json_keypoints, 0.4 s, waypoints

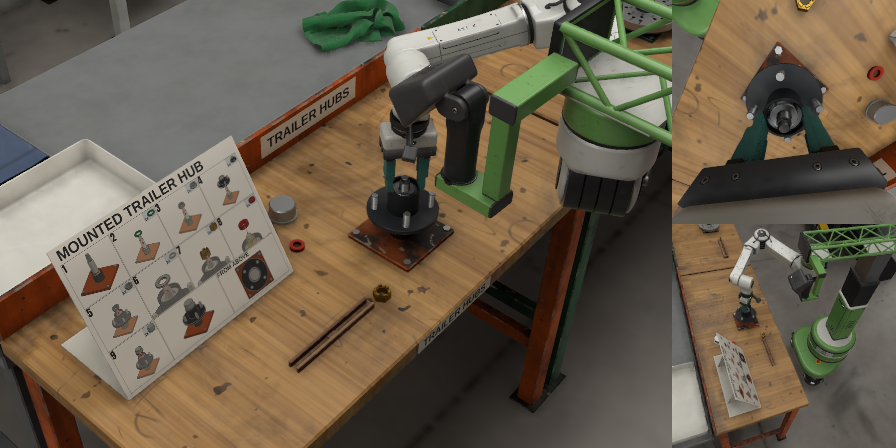R 705 -18 137, 0 1 -100, 62 79 1, 49. Base. Camera -146 1054 1280, 51 -53 -68, -72 -69 0
{"arm": {"points": [705.2, -18.7, 257.3, 684.1, -45.2, 137.1, 726.5, 9.1, 137.5]}, "base": [0.0, 0.0, 0.000]}

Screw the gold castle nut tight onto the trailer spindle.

{"arm": {"points": [688.7, 9.4, 275.2, 663.6, -13.1, 155.0, 714.6, 33.3, 155.4]}}
